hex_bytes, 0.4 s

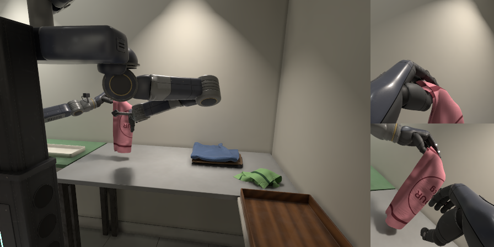R -275 238 1052, -25 82 52, -23 -57 78, 46, tips 15 17 124, 21 77 125, 4 78 125, -13 78 121, -28 79 109. L -380 125 1207, 90 30 33, 0 73 -68, 0, tips 19 -48 120, 22 -60 126, 4 -48 122, -13 -49 122, -27 -51 110. Base. Camera 1259, 0 21 98, 100 -2 0

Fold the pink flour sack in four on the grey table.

800800800800800800860800800800800800800800800800800800800800800800800800800800800800FFF800800800800800800800800800800800800800800800800800800
